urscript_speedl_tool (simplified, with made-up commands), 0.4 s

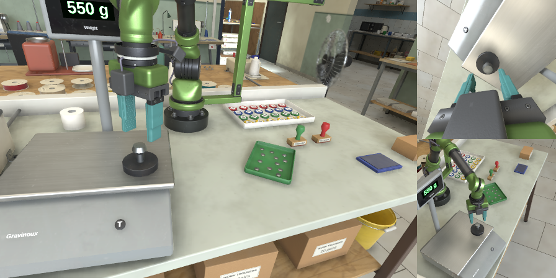R -112 219 413, -1 100 -2, -86 0 51, 54. Camera 412, 4 49 87, 100 -7 0

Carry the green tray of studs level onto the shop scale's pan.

speedl(in_tool([-0.108, -0.121, -0.021, -0.03, 0.07, 0.55]), a=5)
rq_move(211)
